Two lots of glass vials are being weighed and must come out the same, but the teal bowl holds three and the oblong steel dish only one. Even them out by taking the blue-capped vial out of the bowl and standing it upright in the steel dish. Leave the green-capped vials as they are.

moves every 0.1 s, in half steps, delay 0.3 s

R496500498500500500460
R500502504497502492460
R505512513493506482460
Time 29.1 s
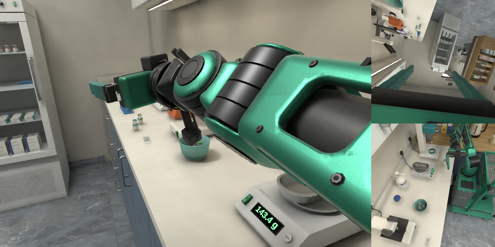C520 R466523384446507584417510445128e532518226

R507520523487510470460
R513526530482512461460
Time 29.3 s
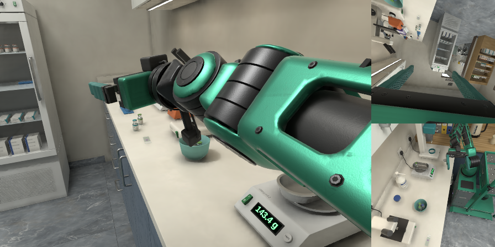C520 R466523384446508584417510446128e532518227

R514530532478510455460
R517530536477508453460e436422546
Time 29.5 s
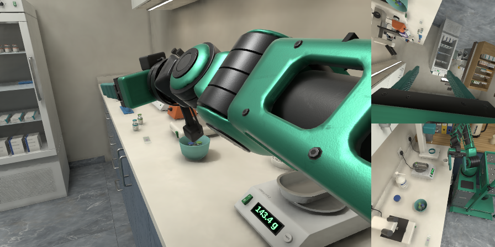C520 R467525386449515585416516447088e529514227

R519530537475506452485e435424558
R519530537475504452500e431424568
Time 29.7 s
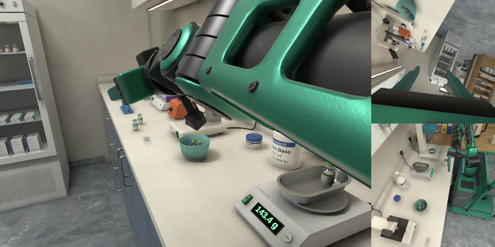C520 R469528390456528585417525449077e521506228

R519528537475502452500e426428577
R521528538475498452500e425434585
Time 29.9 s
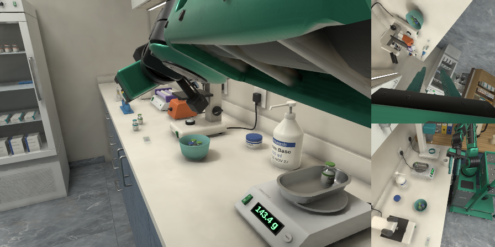C520 R471531394465543583422535449048e512497232

R520526539475494452500e424438593
R522526540475492454500e420444600
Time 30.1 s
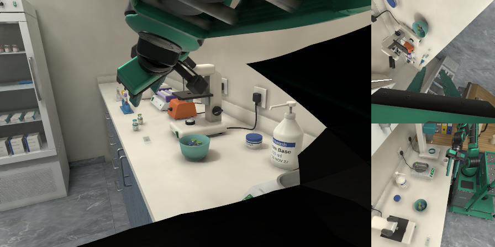C520 R473535398474556579428544446047e504489238

R521526542472490455500e417452608
R520526544471488457500
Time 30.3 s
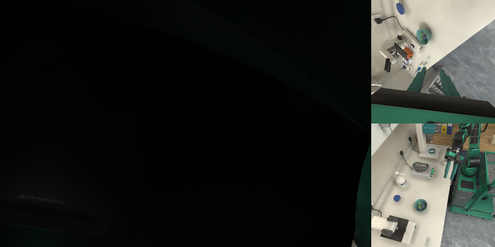C520 R476538402484566573438551440046e495482246

R521526547473484457500
R524528545472480459500
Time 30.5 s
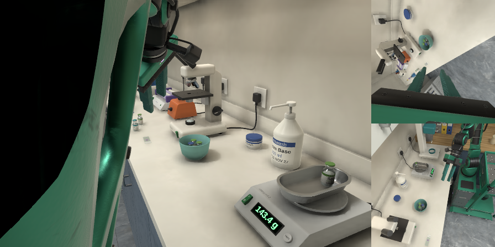C520 R479541407494575566450555433046e487476255

R523530547471476461500
R523532552471474463500
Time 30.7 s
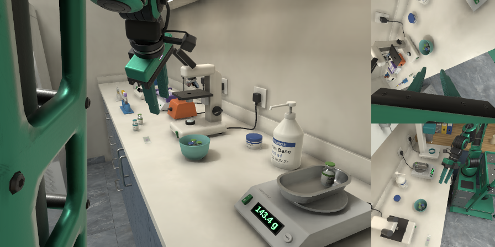C520 R481544412503582557463554425046e477472267

R525534553473472466500
R524540559473466468500
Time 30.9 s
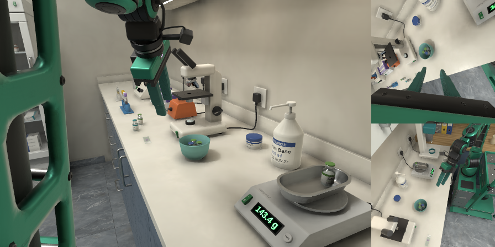C520 R484547417512587549477550416046e468469278

R524544559475464472500
R523550561476462474500
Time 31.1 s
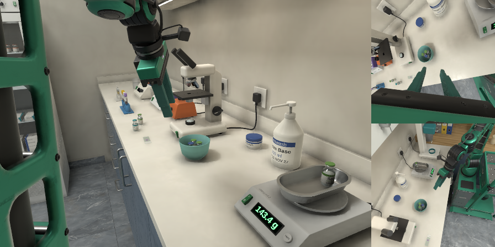C520 R487551423519589541493543410046e459469290

R523556563477460477500
R524566565477456479500
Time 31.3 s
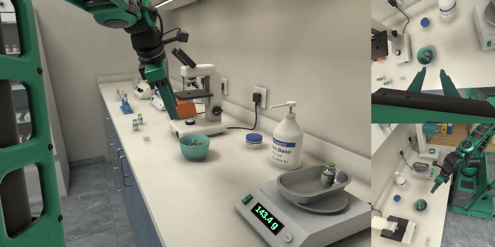C520 R489555430524591534510533406046e450470303

R523568561481458483500
R522572560485458485500e494554607
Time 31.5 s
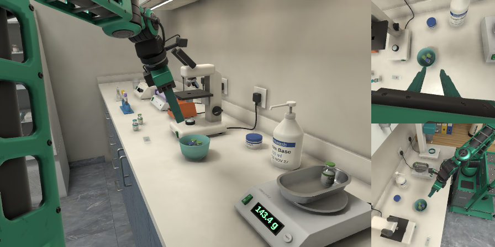C520 R492561437528591530526523406046e444474314

R517564551488466488500
R510550537492474492500
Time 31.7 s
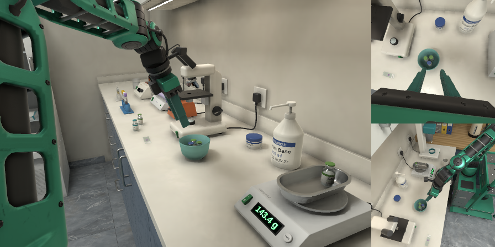C520 R495569444530592526543512410046e440478326

R505530522497484497500
R499510506
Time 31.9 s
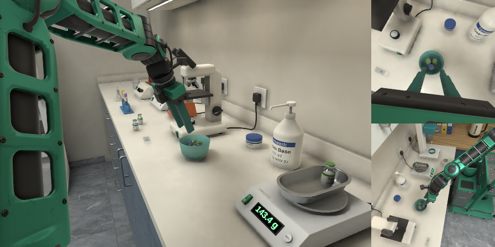C520 R497577450531592525556504417046e438484336

hold
R496496498501500498500
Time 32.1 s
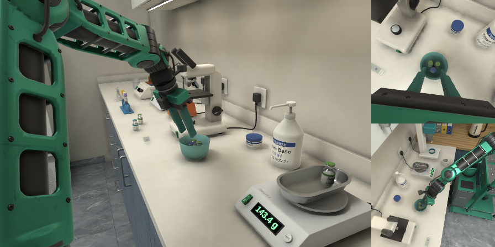C520 R499582454531592525563500422046e437487343

hold
R496498498500500500489
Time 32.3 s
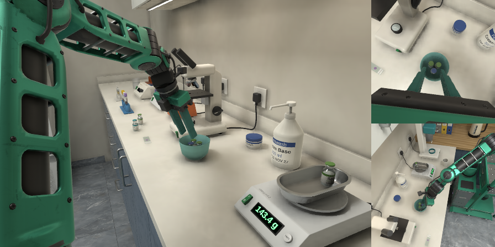C520 R499583455531592526564500423046e437488344

R498502499
R498506499
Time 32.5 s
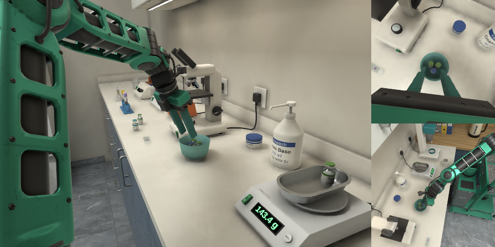C520 R499583454531591526564500423046e437488344

R501508498
R502508496
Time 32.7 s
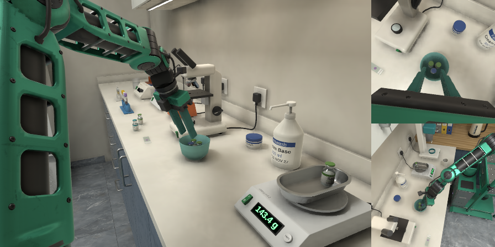C520 R499583454531591526564500423046e437488344

R502508496
R501508498500502500500
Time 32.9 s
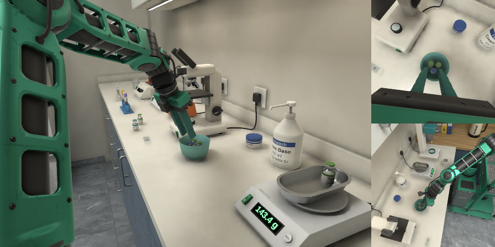C520 R499584455531591526564500423035e437488344

R501508498
R499510497
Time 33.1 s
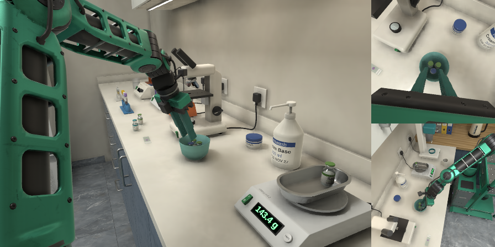C520 R499585454531592526564500423035e437488344

R499510497
R498508499
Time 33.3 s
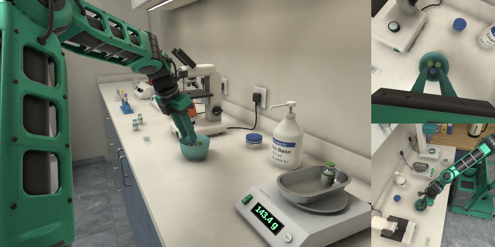C520 R499586454531592525563500422035e437489345

R498508499
R498510499
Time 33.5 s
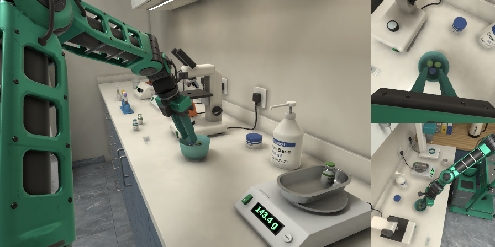C520 R500587454531592525563500422035e437489345

R498510499
R496510498
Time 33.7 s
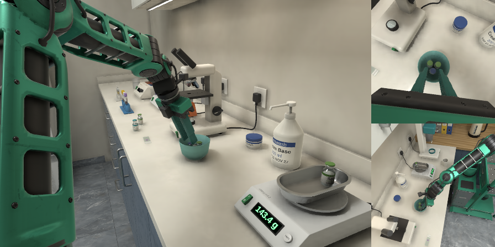C520 R500588454531592526563500422035e437489345

R496510498
R496510498
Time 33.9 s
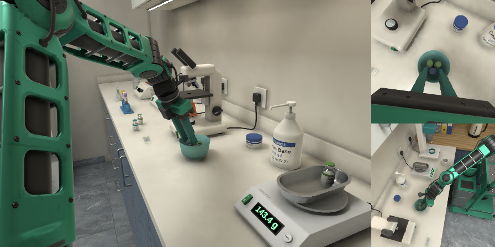C520 R500590454531592525563500422035e437489346

R498508499
R498508499
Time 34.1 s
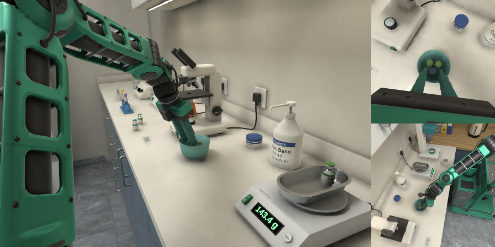C520 R500591454531592525563500422035e437490346

R498506499
hold
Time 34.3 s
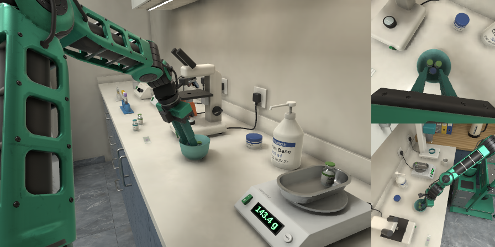C520 R500592454531592525563500422035e437490347

hold
hold
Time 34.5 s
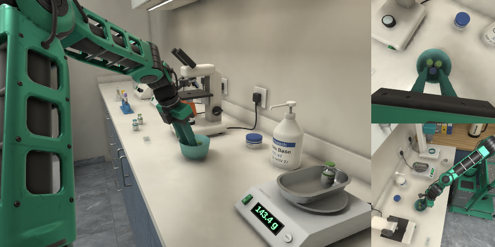C520 R500593454531592525563500422035e437490347

hold
R496496498
R494496499
R494496499
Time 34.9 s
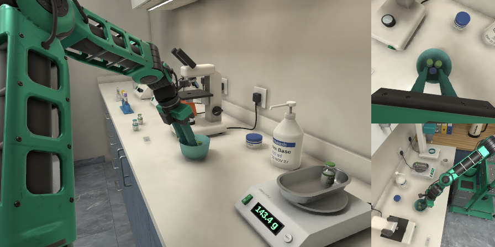C520 R500593454531592525563500422035e437490347

hold
hold
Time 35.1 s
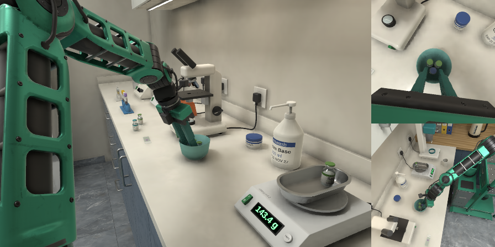C520 R500593454531592526563500422035e437490347

R498498499501502498465
hold
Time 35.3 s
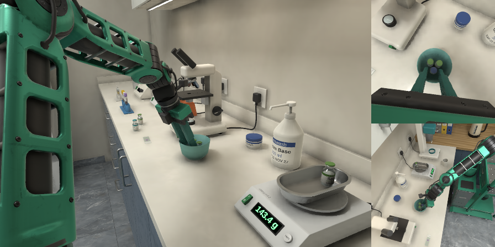C520 R499593454531592526563500422035e437490347

R498498499500500500500
R499498497
hold
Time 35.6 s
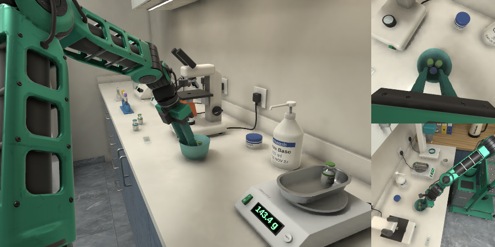C520 R499593454532591526563500422035e436490347

hold
hold
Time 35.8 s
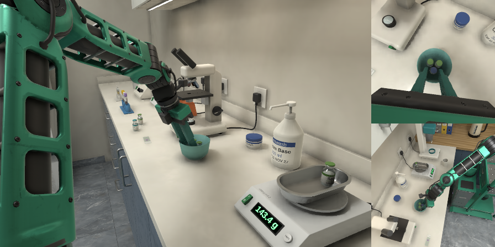C520 R499593454532591525563500422025e436490347

hold
R498482499
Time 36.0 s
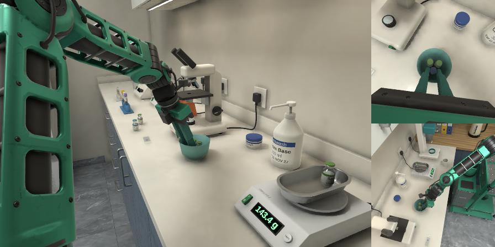C520 R499593454531591526563500422024e436490347

R498462499
R496442498
R499428497
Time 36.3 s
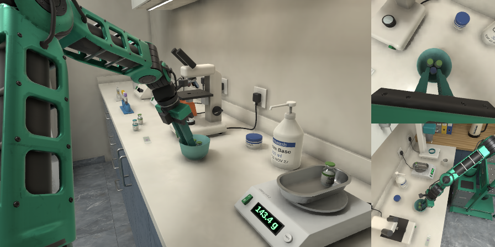C520 R499593454531591526563500422024e436490347

R504416491
R514412478
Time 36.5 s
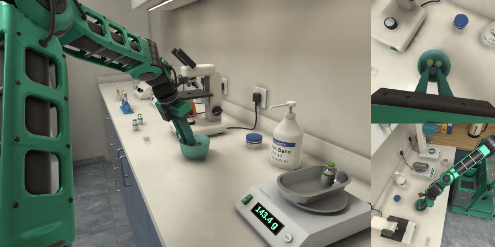C520 R499589454531591526563500422024e437489345

R531424455
R547444433
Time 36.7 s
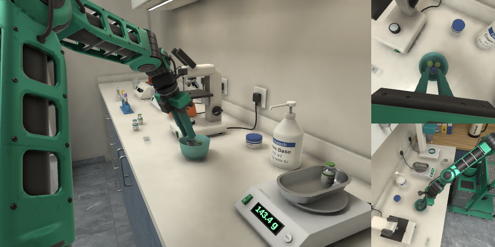C520 R500582454531591526563500422024e438487343

R555464421
R556476418
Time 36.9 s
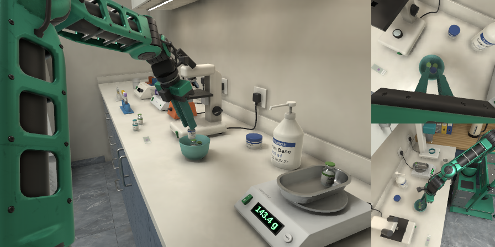C520 R501572452531591526563500422024e439485339

R559484417498500499500
R559486417
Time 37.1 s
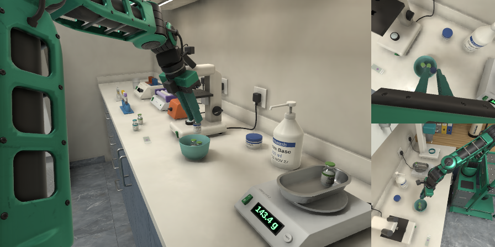C520 R507566445531591526563501422024e442481333

R557488416
R559490412
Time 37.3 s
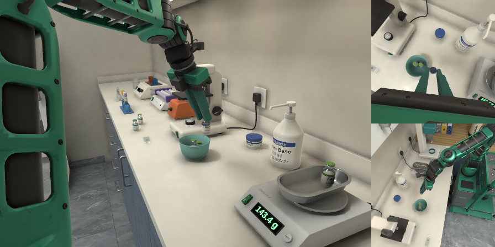C520 R513564436531591526563501422024e444478326

R558494414
R558494414
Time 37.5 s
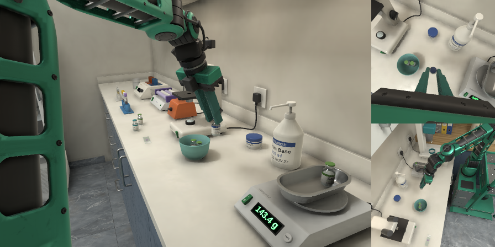C520 R520563427531592526563500422024e447475320

R557494416
R558494414501498498500
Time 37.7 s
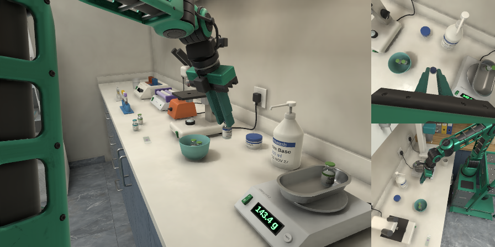C520 R527562418531592526563500423024e451473313

R555496415
R557498411
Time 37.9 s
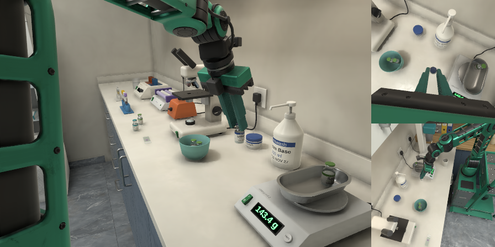C520 R534562409531592526563500422024e454471306

R555500415
R554504417
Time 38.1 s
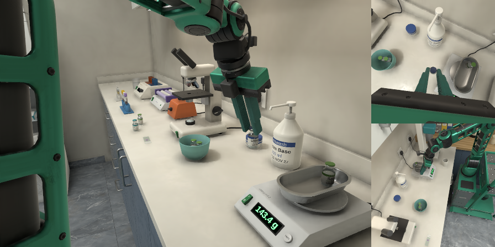C520 R541562400531591526564500423024e458470300

R547508424
R539512436
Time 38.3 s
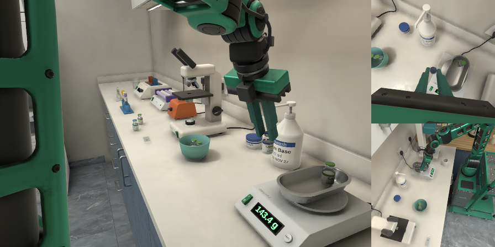C520 R548562391531591526564500423024e461469293

R527514455
R516514470
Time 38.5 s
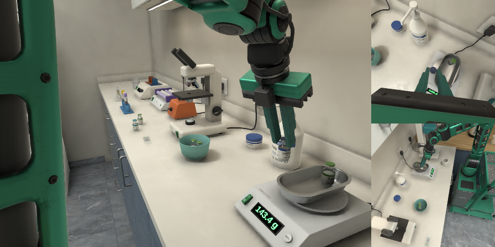C520 R555563382531591526564501423024e464469288

R504508482
hold
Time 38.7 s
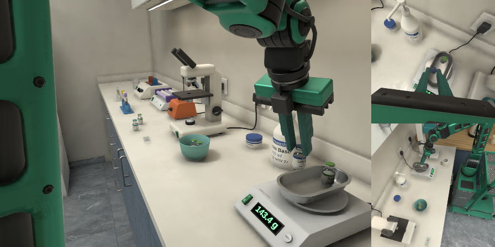C520 R560565375531591526564500423024e465469286

hold
hold
